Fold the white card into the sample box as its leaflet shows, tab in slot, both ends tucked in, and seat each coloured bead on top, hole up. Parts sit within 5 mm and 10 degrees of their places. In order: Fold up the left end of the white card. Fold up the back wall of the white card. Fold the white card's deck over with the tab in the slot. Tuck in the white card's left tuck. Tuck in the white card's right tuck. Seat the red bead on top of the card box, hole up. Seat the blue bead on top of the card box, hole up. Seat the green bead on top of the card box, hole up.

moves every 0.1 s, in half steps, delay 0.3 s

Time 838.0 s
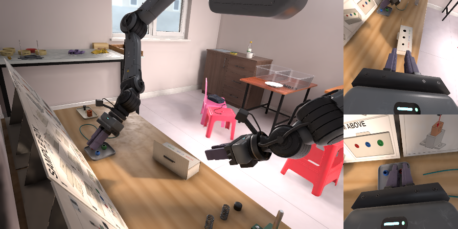C524 R438615419446568450432500574013e461514509 L538587381439556555567501574024e637496353

R543460515
R561464517
R574468519
R587472517500498500500
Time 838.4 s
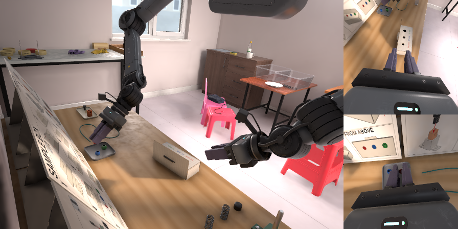C524 R441609421446568451432500574013e459511513 L538587381439556556567501574024e637496353

R596478513
R601484506500498500500
R605490500500496500500e526530456
R604494491
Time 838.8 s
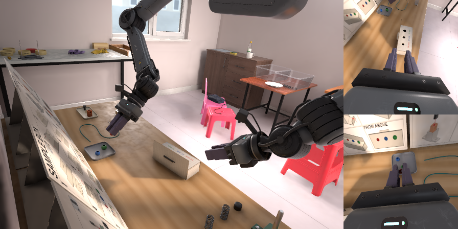C524 R457601425446568450432500573013e459511516 L538587381439556556567501574024e637496353

R601496484498498501500
R602498478498496501500
R601500472
R596504463501498502500
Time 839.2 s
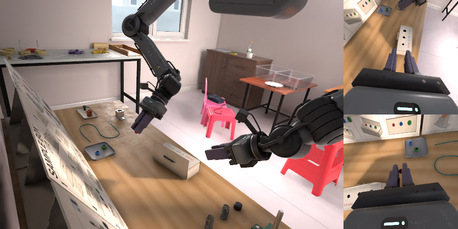C524 R480598425448568449430500571013e464517508 L538587381439556556567501574024e637495353

R593506458500496500500
R585510456
R574512455500498500500e565520453
R562512455
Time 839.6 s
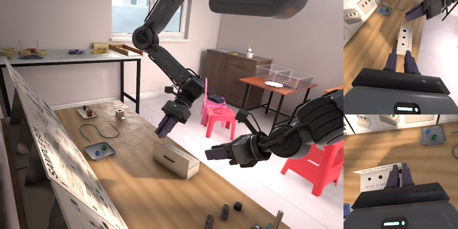C524 R502598419449568447428500570013e479527494 L538587381439556556567500574024e637496353

R552514458
R541518466
R529518473
R515512485
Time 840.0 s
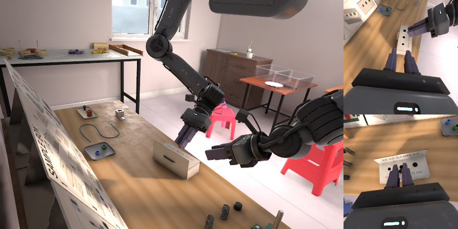C524 R519601408449567446427500569013e494532484 L538587381439556555567501574024e637496353

hold
R500500500
hold
R499500498
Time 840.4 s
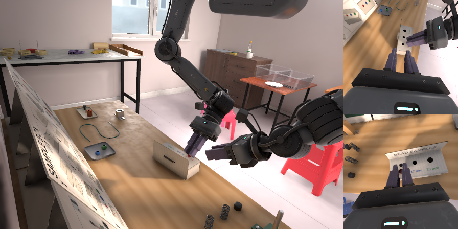C524 R525604402450568446427500569013e501533481 L538587381439556555567501574024e637496353

R491498491502500499500
R481498483
R479502482500498500500
R483506486500498500500
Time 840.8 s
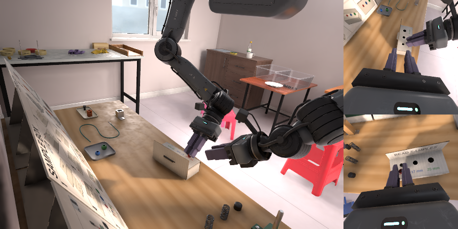C524 R525604402450568446427500568013e501533482 L538587381439556555567501574024e637496353

R492508493
R498508496
R500508500
R500508500
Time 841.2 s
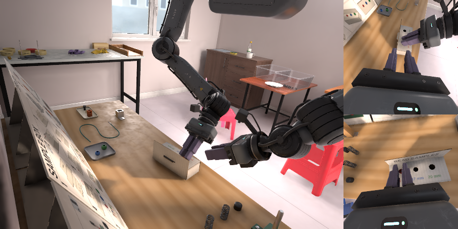C524 R521605399450568446427500568013e499533482 L538587381439556555567501574024e637496353

hold
R499502498
R499502503
R500502504
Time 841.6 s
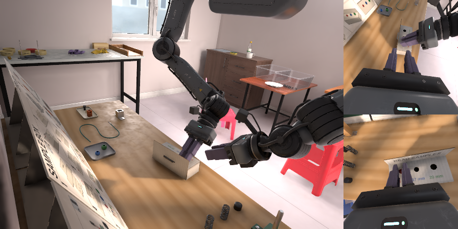C524 R521607398450568446427500568013e500533483 L538587381439556555567501574024e637496353

R503502501
R504502500
hold
R501504502
hold
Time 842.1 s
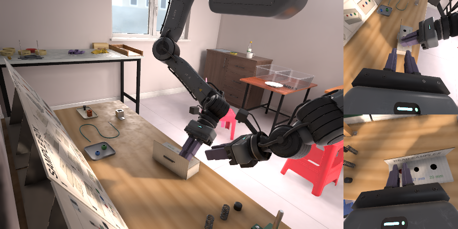C524 R521607399450568446427500568013e500533483 L538587381439556555567501574024e637496353

hold
R500504500502500499513
hold
hold
hold
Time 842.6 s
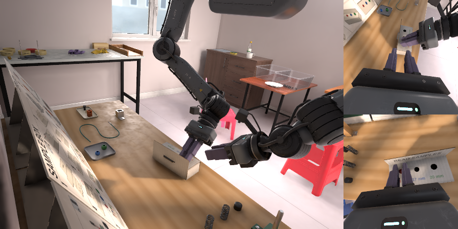C524 R521607398450568446427500568013e500533483 L538587381439556555567501574024e637496353

R499502503
hold
hold
R500494500
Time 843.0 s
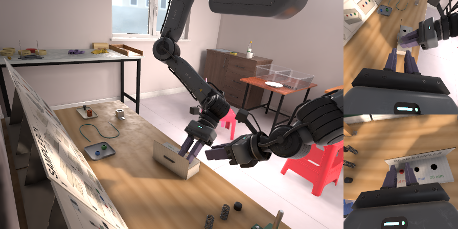C524 R521607398450568446427500568026e500533483 L538587381439556555567501574024e637496353

R498486505
R492476518
R479474532
R463478545
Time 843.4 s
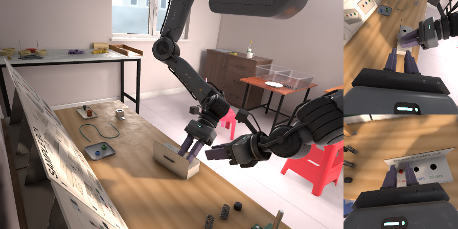C524 R521606399451569446427500568026e499533483 L538587381439556555567501574024e637496353

R448484556501498502500
R433488562500492500500
R423490563500486500500
R414492559498482501500e401448577
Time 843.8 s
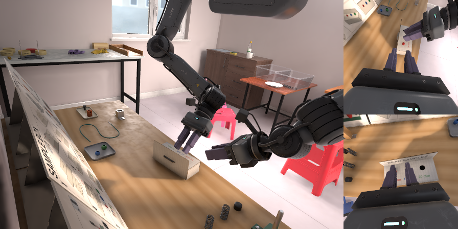C524 R517601405451569447426500568026e492531485 L538587381439556555567501574024e637496353

R410496552498480501500
R403498544500478500500
R401498536500478500500
R398500526500478500500
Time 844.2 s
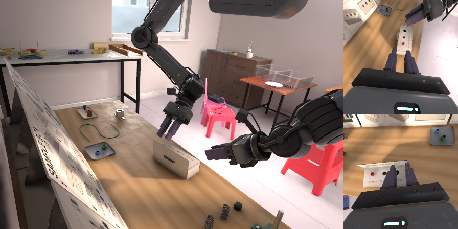C524 R500599419456568442420500560026e472523500 L538587381439556556567501574024e637496353

R397504515501478497500
R397508504501478497500
R403512494500480500500
R416518484500484500500
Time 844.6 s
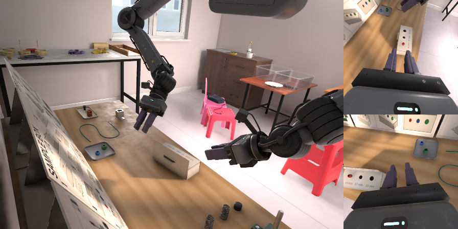C524 R478598427466568435411499546026e456507517 L538587381439556555567501574024e637496353

R432524480500488500500e488488479
R454532482
R474534487
R491520496
